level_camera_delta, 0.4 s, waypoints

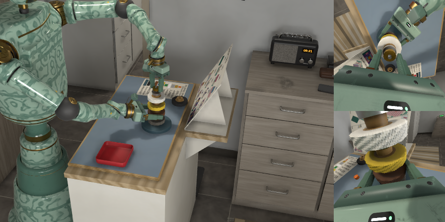R -32 1162 1752, 92 24 30, 32 -3 -95, 77. L -35 1029 1750, -1 100 0, -72 -1 70, 41. Base. Camera 1245, 1 55 83, 100 -1 0

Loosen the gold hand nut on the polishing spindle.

R500502499500500500490 L500501500500608501500 B500500500
